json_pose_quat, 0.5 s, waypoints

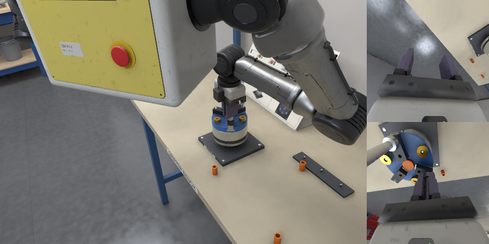R 304 -89 174, 0 0 -100, -61 -80 0, 9. L 348 261 229, 0 0 -100, -1 -100 0, 60. Base. Camera -427 -365 698, 70 43 -58, 45 -88 -11
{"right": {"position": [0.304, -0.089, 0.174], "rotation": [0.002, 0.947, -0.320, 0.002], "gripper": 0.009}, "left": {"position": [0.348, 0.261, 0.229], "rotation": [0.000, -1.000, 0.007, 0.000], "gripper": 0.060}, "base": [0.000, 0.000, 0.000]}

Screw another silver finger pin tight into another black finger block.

{"right": {"position": [0.304, -0.089, 0.173], "rotation": [0.002, 0.838, -0.545, 0.001], "gripper": 0.024}, "base": [0.000, 0.000, 0.001]}
